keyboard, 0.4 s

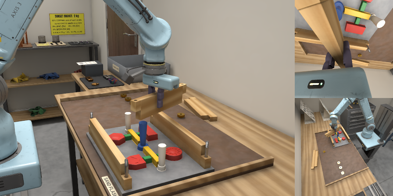R 20 287 820, -1 100 0, -76 -1 65, 19. Base. Camera 445, 0 32 95, 100 -1 0

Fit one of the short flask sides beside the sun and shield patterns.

> d8 f2 s107 e15 x19
